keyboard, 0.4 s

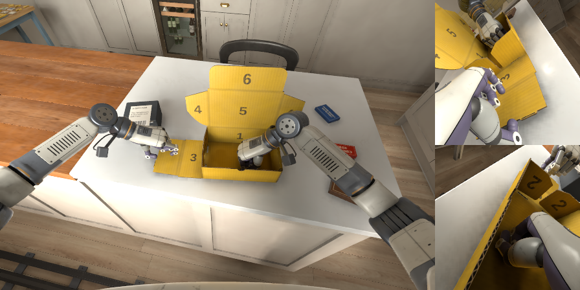R 105 599 366, 5 100 -6, -100 5 7, 0, tips 35 65 101, 21 42 63, 5 40 64, -10 38 59, -22 38 55. L -176 576 401, 23 97 0, -97 23 -1, 30, tips 16 -15 108, 16 -76 107, 6 -43 74, -10 -40 66, -21 -39 60. Base. Head 0 52. Camera 593, 0 79 62, 100 0 0

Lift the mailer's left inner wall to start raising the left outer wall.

L> d20 r34 s2 x4 thumb 0 -1 -1
